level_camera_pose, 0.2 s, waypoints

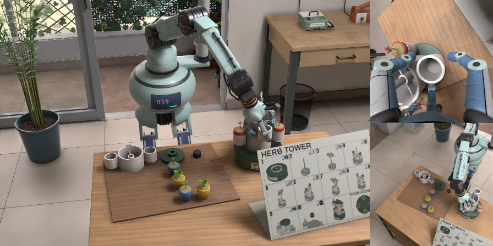R 282 960 1499, 42 90 10, -70 40 -59, 72, tips 0 -44 146, 38 23 146, -38 23 147. Base. Camera 1142, -1 52 85, 100 2 0
R571740625542590510430540441072t500500500i500500500m500500500 B500500500

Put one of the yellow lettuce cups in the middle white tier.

R571740625542590510430540441073t500499500m499499500
